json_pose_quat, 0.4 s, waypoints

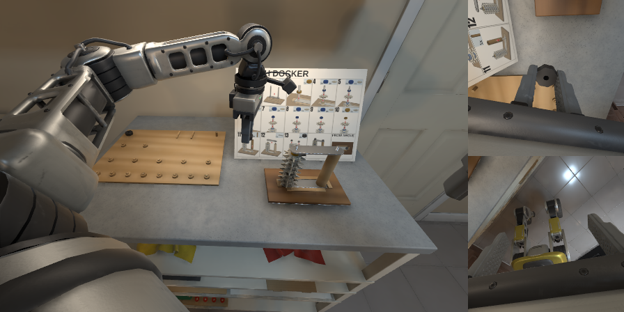R 319 -121 288, 0 0 -100, 0 -100 0, 110. L 456 249 153, 0 1 -100, -95 -31 0, 25. Base. Head 35 40. Camera 110 49 412, 63 44 -64, 57 -82 0
{"right": {"position": [0.319, -0.121, 0.288], "rotation": [0.000, 1.000, 0.000, 0.000], "gripper": 0.110}, "left": {"position": [0.456, 0.249, 0.153], "rotation": [0.002, -0.809, 0.587, 0.002], "gripper": 0.025}, "base": [0.000, 0.000, 0.000], "head": [0.612, 0.697]}

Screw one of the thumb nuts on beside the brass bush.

{"left": {"position": [0.473, 0.161, 0.184], "rotation": [0.002, -0.809, 0.587, 0.001], "gripper": 0.017}}
